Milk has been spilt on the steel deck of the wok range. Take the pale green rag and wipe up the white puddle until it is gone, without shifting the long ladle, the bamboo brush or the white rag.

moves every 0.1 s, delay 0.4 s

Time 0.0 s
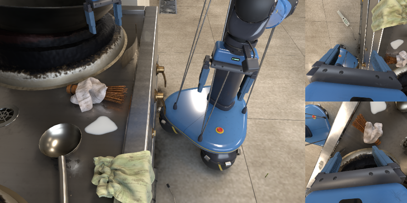C546 R457599434499600491425494434094e509567494 L542606358488599492403490521094e594573423

hold
R503499502498501499500 L496498499499501500500
R508498505494503498500 L490496497497502501500
R517497511487508497500 L480493493494503502500
R526495516480513494500 L469489490490505503500
R531493520475516492500 L462486489488506503500
R532492521473518491500 L461485488487507503500
R532491521473520490500 L461485487488507504500
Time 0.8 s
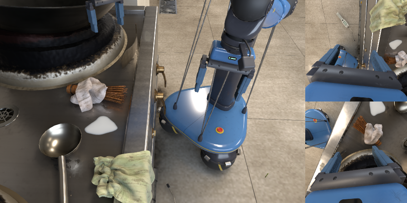C546 R460598435501599484422491438094e511568497 L539605357487599490403490523094e593573423

R531490520474521489500 L461486487488507504500
R531490519473522488500 L460486487487507504500
R530490520472523488500 L461486487487508504500
R524491518477520490500 L460485487488508504500
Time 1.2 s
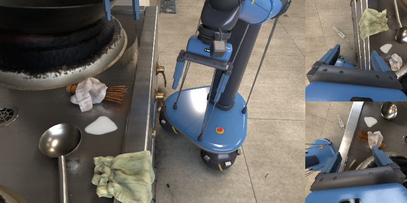C546 R473595444504586449408483465094e527576516 L523599351482595474406491534094e587571420

R515493513484514492500 L460485488488508504500
R507497507491508495500 L460485488487508504500
R502500502 L459486488487509504500
R500500500 L466488489490507504500
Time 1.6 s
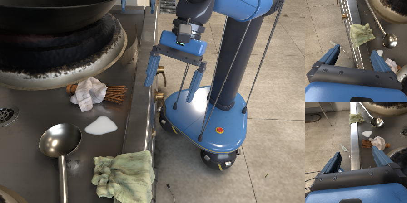C546 R486591453494559419400494502094e555575534 L505593345473587459411494546094e580568418

L478492493493505503500
L489495496496503502500
hold
hold
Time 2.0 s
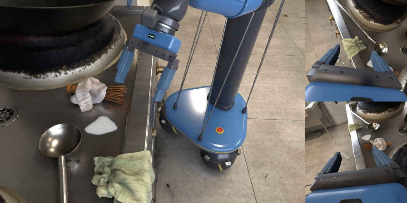C546 R489589456489550414401500513094e568571538 L488586340462577448418499557094e572564416

R500500500
L500500500
R500502500 L499502500
R500506500e501505501 L500505500e500506500
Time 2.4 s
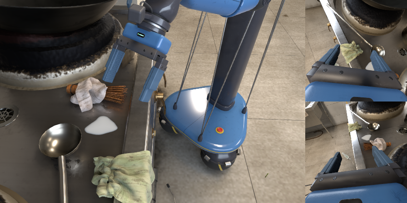C546 R489589456489550414401500513094e568571538 L483585338459573446420500560094e570562415

R500511500e501512500 L500511500e500513500
R500516500e500518500 L501516500e500518500
R500521500e501520500 L500521500e500520501
R500525500e501520501 L500525500e501522501
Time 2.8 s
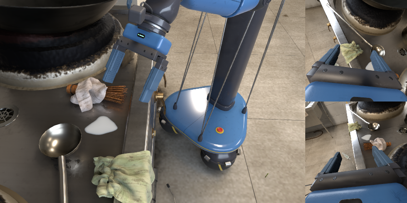C546 R489590456489550414401500513094e568571538 L483585338459573446420500560094e570562415

R500525500e501520501 L500525500e501522501
R500522500e501520501 L500521500e500521501
R501520500e501520500 L500520501e500520500
R501520500e501520500 L500520501e500520501
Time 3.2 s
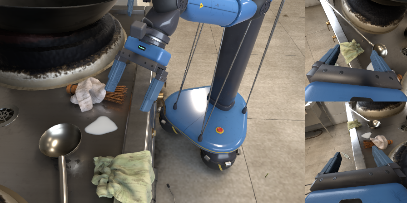C546 R489599456489550414401500513094e568578538 L483594338459573446420500560094e570569416

R500518501e501520500 L500519500e500520500
R500519500e500520500 L500519500e500520500
R500519500e500520500 L500518500e500520500
R500519500e500520500 L501519500e500520500
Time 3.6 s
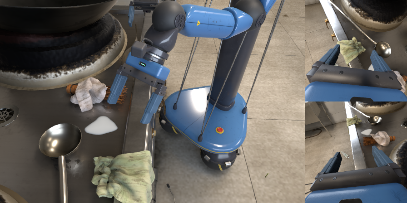C546 R489609456489550414401500513094e568587538 L483604338459573446420500560094e570578416

R500519500e501520500 L501520500e500520500
R500520500e501520500 L500520500e500520500
R500520500e501520500 L500519500e500520500
R500519500e501520500 L500519500e500520500
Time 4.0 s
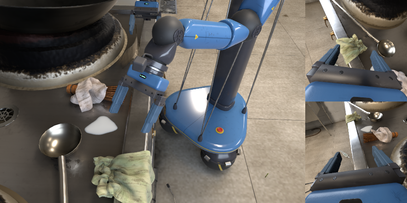C546 R489617456489550414401500513094e568596538 L483612338459573446420500560094e570587416

R500519500e501520500 L500519500e500520500
R500519500e501520500 L500519500e500520500
R500519500e501520500 L500518500e500520500
R500516500e500520500 L500516500e500520500
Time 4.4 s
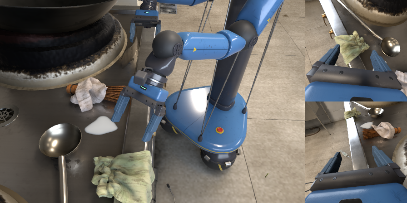C546 R489627456489550414401500513094e568607538 L483622338459573446420500560094e570598416

R500512500e500519500 L500512500e499518500
R500506500e500511500 L500506500e499511500
hold
hold
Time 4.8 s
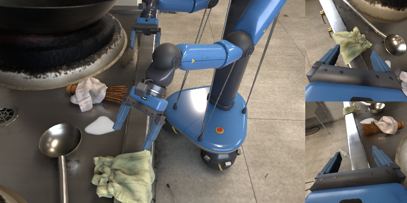C546 R489635456489550414401500513094e568614538 L483630338459573446420500560094e570605416

hold
hold
R500501500 L496506494
L492513487
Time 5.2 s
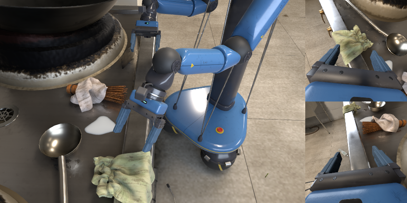C546 R489637456489550414401500513094e568619538 L483632338459573446420500560094e570610415

L487520479
L484525474500499500500
L484525475
L487524480
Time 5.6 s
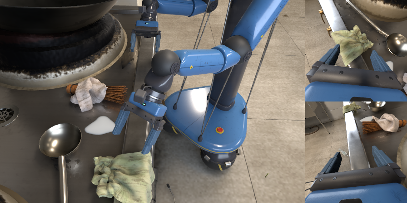C546 R489637456489550414401500513094e568619538 L482634336459573446420500560094e569609415

L491520487
L494514492
L497508496
hold
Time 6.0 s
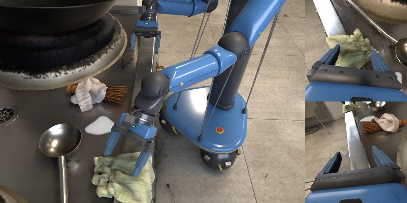C546 R489637456489550414401500513094e568619538 L475644326460574446420500560094e563602408

hold
hold
hold
hold
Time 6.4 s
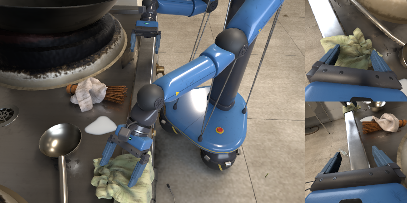C546 R489637456489550414401500513094e568619538 L473650323459573446420500560094e559597404

hold
L500500500500500500460
L500500500500500500490
L500500500500500500490
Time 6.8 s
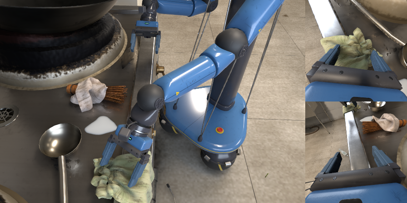C546 R489637456489550414401500513094e568619538 L473650323459573446420500560094e559597404

L500499500500500500490
hold
L500500500499500500490
L500500500499500500490
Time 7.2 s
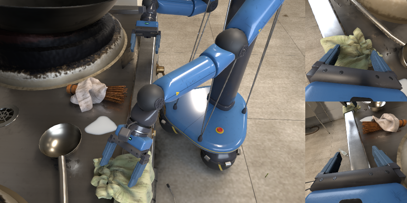C546 R489637456489550414401500513094e568619538 L473650323459573446420500560094e559597404

L501500500500500500490
L501500500
L500500500500500500490
L500500500500500500490
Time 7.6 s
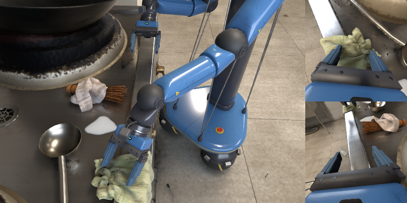C546 R489637456489550414401500513094e568619538 L473650323459573445420500560084e559597404

L500500500500500500490
hold
L500500500500500500490
L500500500500500500490
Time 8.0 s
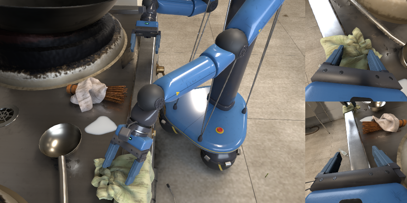C546 R489637456489550414401500513094e568619538 L473650323459573445420500560074e559597404

L500499500500500500490
L500499500500500500490
L500500500500500500490
L501500500500500500490
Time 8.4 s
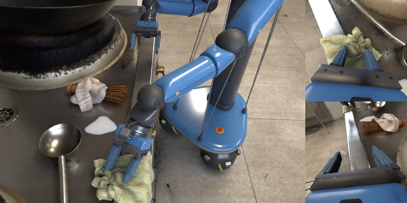C546 R489637456489550414401500513094e568619538 L473650323459573445420500560054e559597404

L501500500500500500490
L501500500500500500490
L501500500500500499490
L501500500500500499490
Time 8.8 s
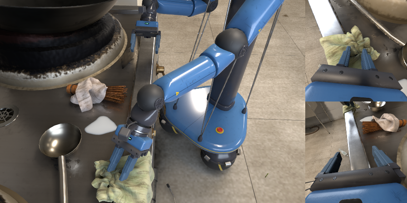C546 R489637456489550414401500513094e568619538 L473650323459573445420500560035e559597404

L501500500500500500492
L501501500500500500492
hold
hold
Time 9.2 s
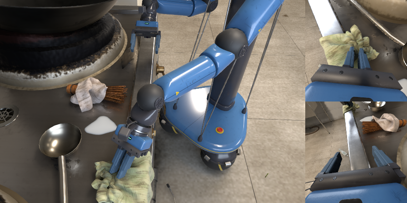C546 R489637456489550414401500513094e568619538 L473650323459573445420500560016e559597404

hold
hold
hold
hold
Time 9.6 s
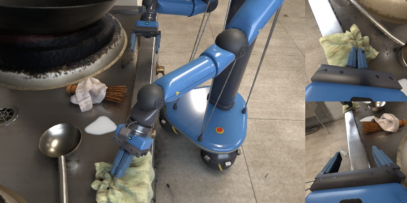C546 R489637456489550414401500513094e568619538 L473650323459573445420500560007e559597404

hold
hold
hold
hold
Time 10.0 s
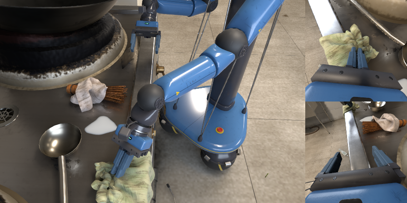C546 R489637456489550414401500513094e568619538 L473650323459573445420500560007e559597404

hold
hold
hold
hold
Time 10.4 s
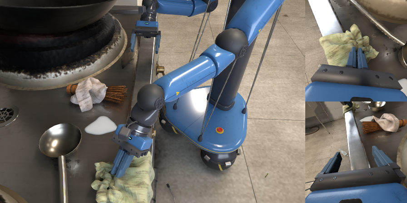C546 R489637456489550414401500513094e568619538 L473650323459573445420500560007e559597404

hold
hold
hold
hold
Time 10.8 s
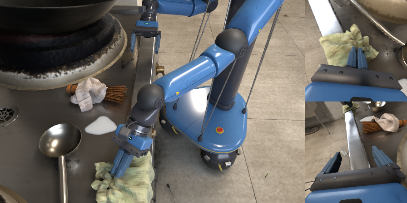C546 R489637456489550414401500513094e568619538 L473650323459573445420500560007e559597404

hold
hold
hold
hold
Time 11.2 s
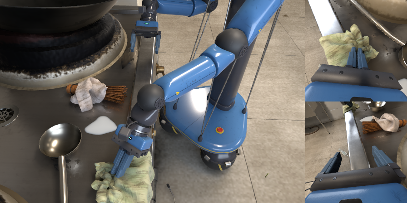C546 R489637456489550414401500513094e568619538 L473650323459573445420500560007e559597404

hold
hold
hold
hold
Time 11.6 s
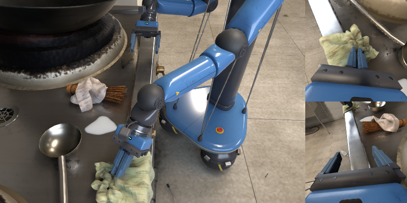C546 R489637456489550414401500513094e568619538 L473650323459573445420500560007e559597404

L500494500
L500485500
L499472501499500500495
L497461504498501501500
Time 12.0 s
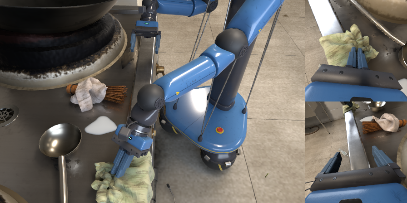C546 R489637456489550414401500513094e568619538 L473650323459573445420500560007e559597404

L493455509497502503500
L490453513496502504500
L486454517495503504500
L483457522494505504500
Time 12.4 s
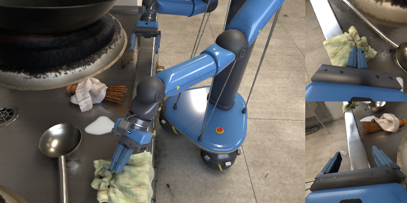C546 R489637456489550414401500513094e568619538 L473641323459573445420500560006e560598405

L481463527495506505500
L478470533496506504500
L475475537496507503500
L473479539497507503500
